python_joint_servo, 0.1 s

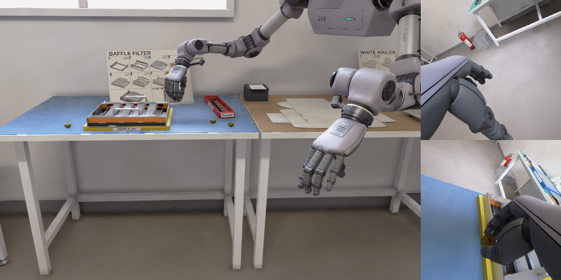R joints 2 50 95 68 -63 -30, 477 -483 875, 0 0 -100, 86 50 0, 18, tips 15 32 124, 22 65 125, 5 64 125, -12 59 122, -31 59 109. L joints 22 22 84 23 -70 -2, 594 424 885, 0 0 -100, -100 0 0, 96, tips 15 12 123, 26 -105 124, 5 -106 125, -16 -106 122, -40 -102 103. Torso joints 480. Base. Camera 1176 866 1225, -51 -79 -34, -84 54 1
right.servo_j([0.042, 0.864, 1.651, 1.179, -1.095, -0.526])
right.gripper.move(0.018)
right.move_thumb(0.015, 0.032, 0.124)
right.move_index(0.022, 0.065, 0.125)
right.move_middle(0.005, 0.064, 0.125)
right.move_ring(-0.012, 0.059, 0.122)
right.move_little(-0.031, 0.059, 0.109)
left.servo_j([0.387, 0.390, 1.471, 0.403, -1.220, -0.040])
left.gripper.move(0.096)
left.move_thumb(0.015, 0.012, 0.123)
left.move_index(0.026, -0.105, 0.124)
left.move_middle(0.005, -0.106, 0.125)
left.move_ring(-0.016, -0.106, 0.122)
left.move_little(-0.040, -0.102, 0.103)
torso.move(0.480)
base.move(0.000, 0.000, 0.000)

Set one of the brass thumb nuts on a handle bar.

right.servo_j([0.158, 0.874, 1.453, 1.255, -1.135, -0.689])
right.gripper.move(0.003)
right.move_thumb(0.017, 0.048, 0.119)
right.move_index(0.021, 0.055, 0.122)
right.move_middle(0.005, 0.058, 0.123)
